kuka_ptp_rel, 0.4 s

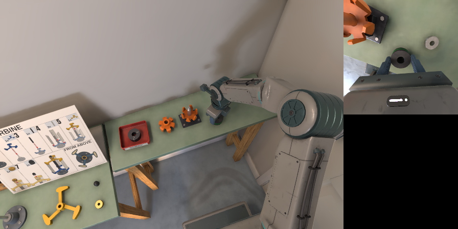R joints 37 49 35 99 -38 43 -13, 580 -111 29, 1 1 -100, 50 -87 0, 55. Torso joints 559. Base. Camera 198 123 907, 47 -5 -88, -30 -95 -11

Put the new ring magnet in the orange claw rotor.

PTP_REL {A1 0.61, A2 -1.86, A3 1.09, A4 0.09, A5 1.31, A6 1.66, A7 -0.78}
GRIP(45.2)
